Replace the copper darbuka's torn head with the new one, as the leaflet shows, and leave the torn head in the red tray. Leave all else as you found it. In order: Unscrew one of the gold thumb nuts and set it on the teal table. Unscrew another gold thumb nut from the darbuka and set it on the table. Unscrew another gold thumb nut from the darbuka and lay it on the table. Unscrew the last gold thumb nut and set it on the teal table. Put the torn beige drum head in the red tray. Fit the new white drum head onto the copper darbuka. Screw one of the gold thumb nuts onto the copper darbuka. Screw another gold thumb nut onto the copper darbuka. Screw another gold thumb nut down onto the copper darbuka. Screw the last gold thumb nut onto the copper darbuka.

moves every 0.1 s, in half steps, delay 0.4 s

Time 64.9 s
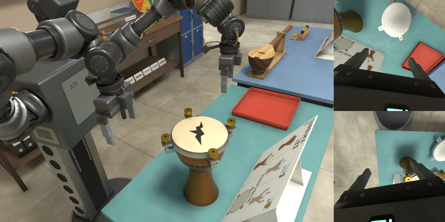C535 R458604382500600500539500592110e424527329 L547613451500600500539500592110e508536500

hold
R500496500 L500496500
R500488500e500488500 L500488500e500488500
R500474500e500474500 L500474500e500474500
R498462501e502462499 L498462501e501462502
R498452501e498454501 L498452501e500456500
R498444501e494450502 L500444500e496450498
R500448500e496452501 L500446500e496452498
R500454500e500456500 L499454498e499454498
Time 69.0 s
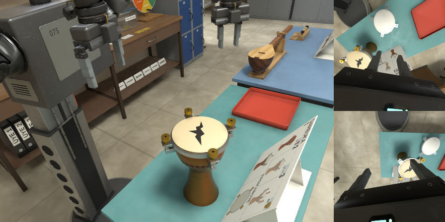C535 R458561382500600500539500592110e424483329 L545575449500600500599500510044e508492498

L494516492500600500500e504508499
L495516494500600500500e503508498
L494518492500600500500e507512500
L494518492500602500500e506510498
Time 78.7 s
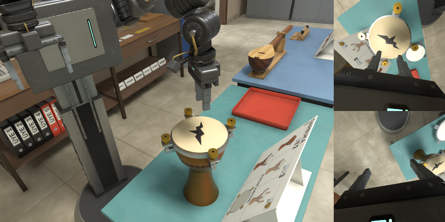C535 R418561384500600500580500561110e362483354 L517595394500600500476500597044e522505452

L575554517
L546554511
L515544504
L500526500
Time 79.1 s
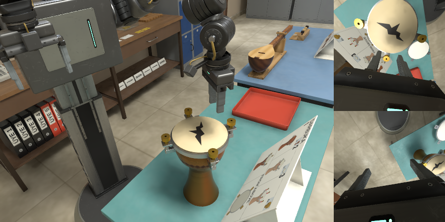C535 R417561384500600500580500561110e362483354 L530602397500600500477500597044e527509455

L497510500
hold
hold
hold
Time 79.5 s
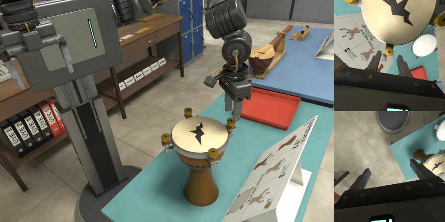C535 R418561384500600500580500561110e362483354 L540612399500600500477500597044e532519456

L500512500
L500524500
L500532500
L502530499500500500476
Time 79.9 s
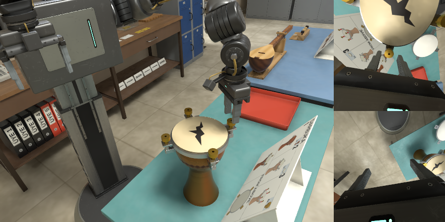C535 R418561384500600500580500561110e362483354 L540614399500600500477500597044e532519456

L502520499
L500506500
hold
hold
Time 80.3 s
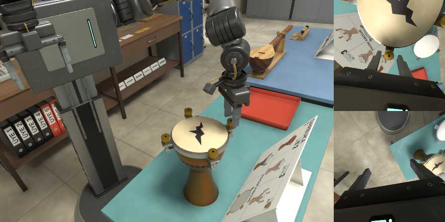C535 R418561384500600500580500561110e362483354 L540618399500600500477500597044e532522455

hold
L498498501500492500500
L498498501500452500500
L498498501500406500500
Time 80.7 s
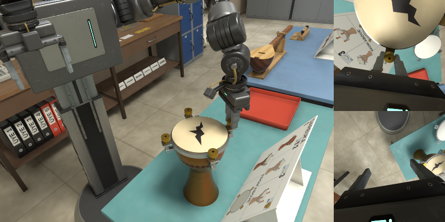C535 R418561384500600500580500561110e362483354 L540620399500600500477500597027e532524455

L500498500500378500500
L499498498500374500500
L499498498500374500500
L499498498498374501500
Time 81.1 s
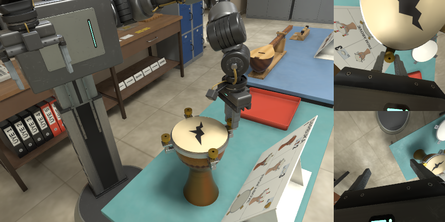C535 R418561384500600500580500561110e362483354 L540620399500600500457500590027e533524455

L500498500497374500500e505506506
L500498500499374498500
L500498500500374500500e499498498
L500498500500372500500e500500500
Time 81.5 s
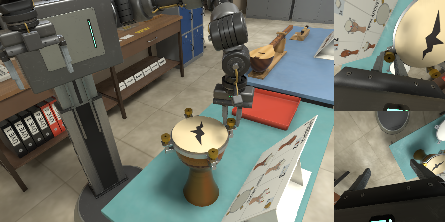C535 R418561384500600500580500561110e362483354 L540620399500600501403500525027e535530456

L500498500500376500500e498494497
L500498500500374500500e500500500
L501498502500374500500e499496498
L501498502500374500500
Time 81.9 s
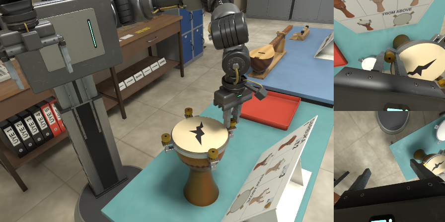C535 R418561384500600500580500561110e362483354 L540620399500600500420500440027e535532457

L501498502500374500500e500498500
L501498502500374500500e498492501
L501498502500374500500
L500498503500376500500e499498498
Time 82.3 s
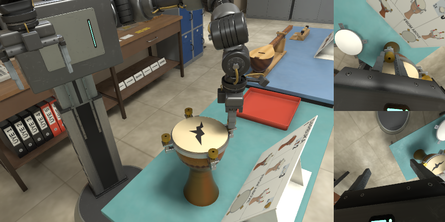C535 R418561384500600500580500561110e362483354 L540620399500600500495500400027e535531456

L500498503500374500500
L500498503500372500500e499496498
L498498501500374500500e499498498
L498498501500374500500e498494497
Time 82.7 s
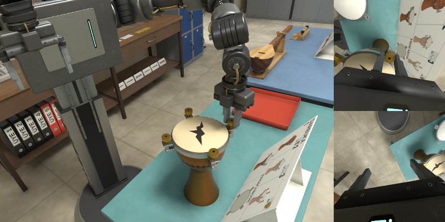C535 R418561384500600500580500561110e362483354 L540620399500600500566500425027e535532457

L497498500500374500500
L497498500500382500510e503512500
L497498500500422500508
hold
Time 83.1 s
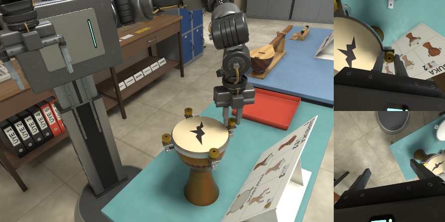C535 R418561384500600500580500561110e362483354 L540620399500600500599500515027e535531457

hold
hold
hold
hold
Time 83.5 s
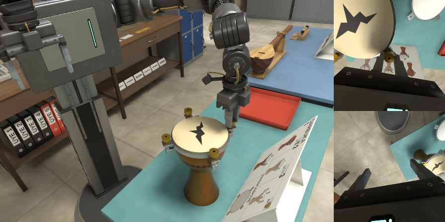C535 R418561384500600500580500561110e362483354 L540620399500600500568500573027e536533457

hold
L500500500500508500500
L501500502500548500500
L501500502500594500500
L500500500500620500500e493474498
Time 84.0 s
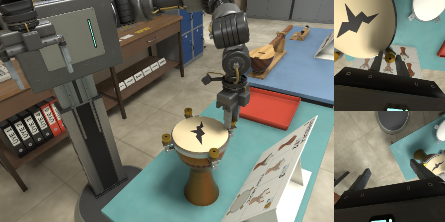C535 R418561384500600500580500561110e362483354 L540620399500600500568500573035e536533457

L499500498500626500500
L500498500500626500500
L500498500500628500500
L500500500500628500500
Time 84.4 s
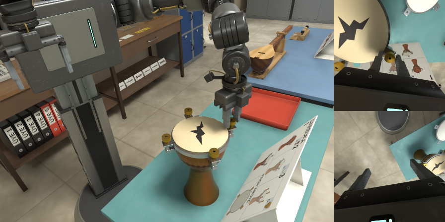C535 R418561384500600500580500561110e362483354 L540620399500600500587500549035e536532457

L500500500500626500500e498494501
L498500501500626500500
L498500501500626500500e501502502
L500498500500626500500
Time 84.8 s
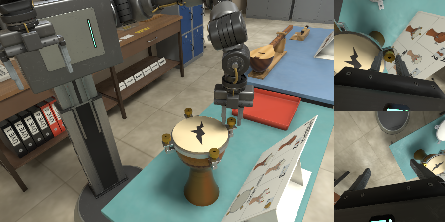C535 R417561384500600500580500561110e362483354 L540620399500600500593500463035e534527456

L500500500500626500500e501502502
L500500500500626500500e501502502
L500500500499626498500e501500502
L500500500499626498500e500500500
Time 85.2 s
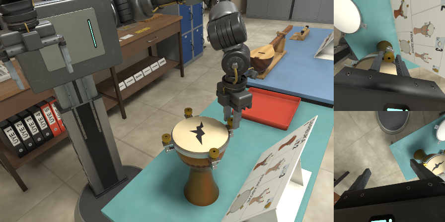C535 R418561384500600500580500561110e362483354 L540620399500600500530500405035e533526455

L500500500500626500500
L500500500500626500500e500500500
L500498500500626500500e504508502
L500500500500626500500
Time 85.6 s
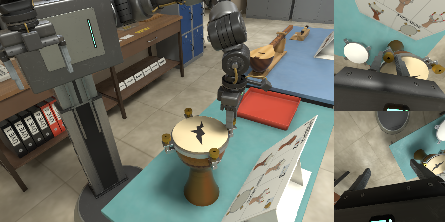C535 R418561384500600500580500561110e362483354 L540620399500600500445500416035e534526456

L501500502500626500500e500500500
L500498500500626500500e500500500
L498500501500626500500e501502502
L497500500500626500500
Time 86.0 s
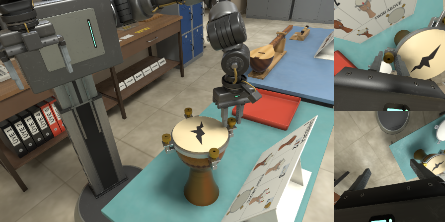C535 R418561384500600500580500561110e362483354 L540620399500600500401500489035e534526456

L500500500500620500500
L500498500500576500500
L500498500500532500500
L500500500
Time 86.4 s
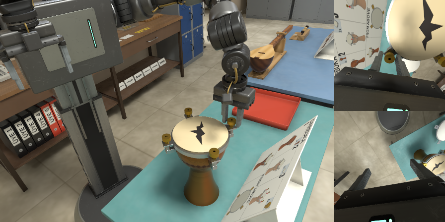C535 R418561384500600500580500561110e362483354 L540620399500600500428500570035e534526456

hold
hold
L501500502
L502500503500500500485
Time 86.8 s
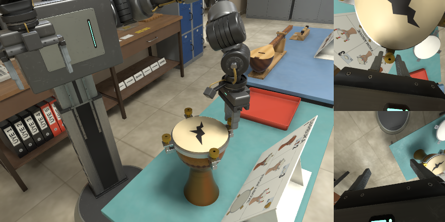C535 R418561384500600500580500561110e362483354 L540620399500600500477500597035e532523455

hold
hold
L501498502
L500498503500492500500
L498498501500450500500
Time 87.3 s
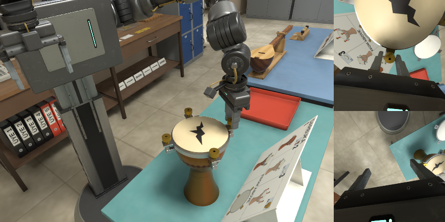C535 R418561384500600500580500561110e362483354 L540620399500600500477500597035e532523455

L498498501500404500500
L500498500500380500500
L500498500500376500500
L500498500500374500500
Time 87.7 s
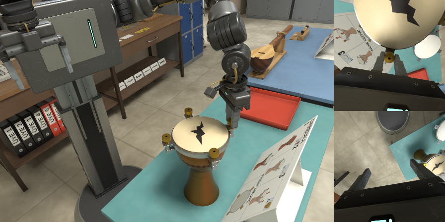C535 R418561384500600500580500561110e362483354 L540620399500600500477500597027e533523455

L500498500500372500500
L500498500500372500500e503510500
L500498500500374500500
L500498500500374500500e499498498
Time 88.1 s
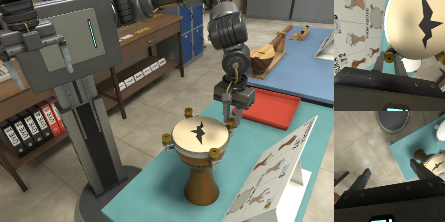C535 R418561384500600500580500561110e362483354 L540620399500600500417500555027e535528456

L500498500500374500500e499498498
L500498500500374500500e500492503
L500498500500374500500
L500498500500374500500e500500500
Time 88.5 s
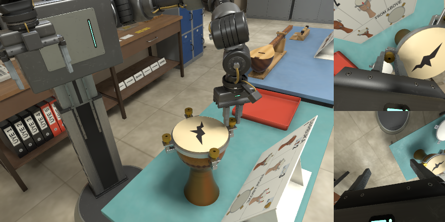C535 R418561384500600500580500561110e362483354 L540620399500600500405500470027e536531457

L500498500500374500500e498496497
L500498500500374500500e498494497
L501498502500374500500e499496498
L501498502500374500500
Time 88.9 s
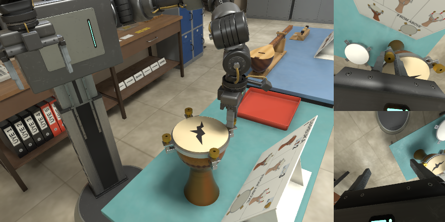C535 R418561384500600500580500561110e362483354 L540620399500600500453500412027e536531457

L501498502500374500500e500498500
L501498502500372500500e499496498
L500498503500372500500e496492495
L498498501500374500500
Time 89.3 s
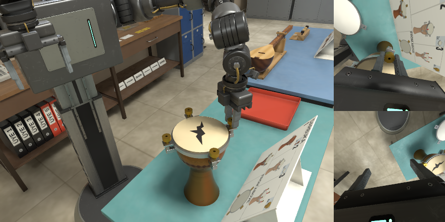C535 R418561384500600500580500561110e362483354 L540620399500600500548500412027e536531457

L498498501500374500500e500500500
L500498500500374500500
L498498501500382500510e501502502
L498498501500422500508
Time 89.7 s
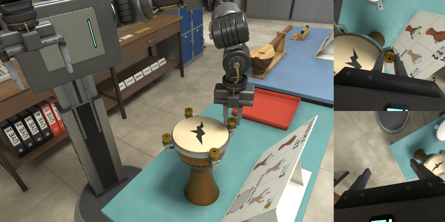C535 R418561384500600500580500561110e362483354 L540620399500600500598500482027e536531457

hold
hold
L500500500500508500500
L500500500500548500500
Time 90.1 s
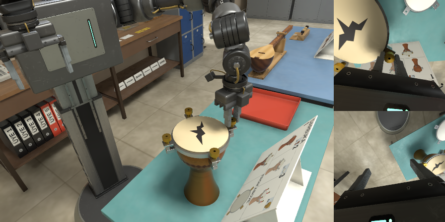C535 R418561384500600500580500561110e362483354 L540620399500600500578500563027e536532457

L500500500500594500500e494480495
L500500500500622500500
L500500500500628500500
L500498500500626500500e490474493
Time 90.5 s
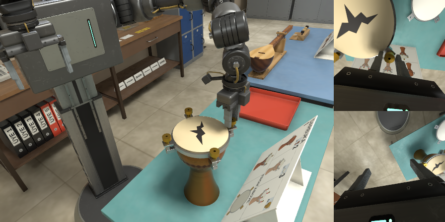C535 R418561384500600500580500561110e362483354 L540620400500600500569500572035e536532457

L500500500500626500500e494486495
L500498500500626500500
L498500501500626500500e500500500
L500498500500626500500e501502502
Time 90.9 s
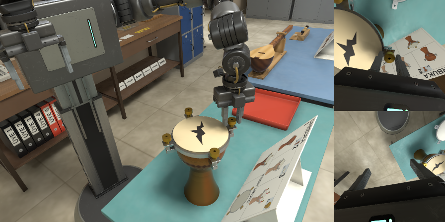C535 R418561384500600500580500561110e362483354 L540620400500600500600500506035e535528457

L500500500500626500500
L500500500500626500500e500502500
L500500500500626500500
L500500500500626500500e501502502
